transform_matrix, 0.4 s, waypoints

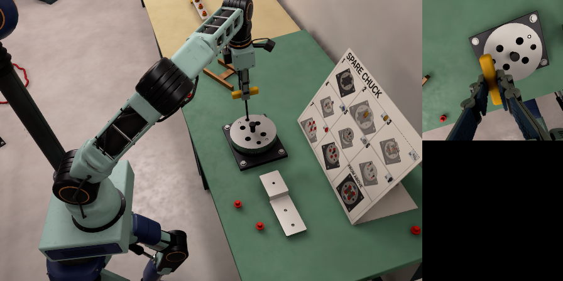R 475 315 184, 1 1 -100, 12 -99 -1, 17. Base. Camera 416 -611 1015, -5 66 -75, 99 -6 -12
matrix: 0.992 0.123 0.006 0.475 0.123 -0.992 0.009 0.315 0.007 -0.008 -1.000 0.184; gripper: 0.017
base: 0.000 0.000 0.000

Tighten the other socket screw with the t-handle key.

matrix: 0.552 0.834 -0.002 0.476 0.834 -0.552 0.013 0.313 0.009 -0.008 -1.000 0.185; gripper: 0.000
